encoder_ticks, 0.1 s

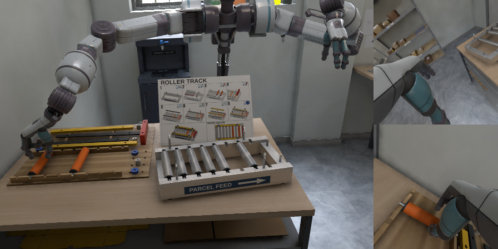R joints 107 62 -117 56 62 -66 100, 720 -845 915, 1 -5 -100, -1 -100 5, 25, tips 21 27 153, 22 90 155, 8 55 93. L joints 37 69 5 135 66 -94 40, 524 378 1180, 0 0 -100, -100 0 0, 119, tips 21 14 152, 30 -130 154, 6 -130 154. Torso joints 511. Base. Camera 1812 -271 1512, -91 1 -42, 4 100 -5
3263,2750,719,2681,2756,1294,3183,25,21,27,153,22,90,155,8,55,93,2467,2834,2105,3589,2795,977,2506,119,21,14,152,30,-130,154,6,-130,154,511,0,0,2048

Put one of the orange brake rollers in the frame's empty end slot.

3246,2745,723,2671,2755,1310,3185,25,21,28,153,22,89,154,9,54,93,2466,2834,2107,3590,2796,977,2506,119,21,14,152,30,-130,154,6,-130,154,511,0,0,2048
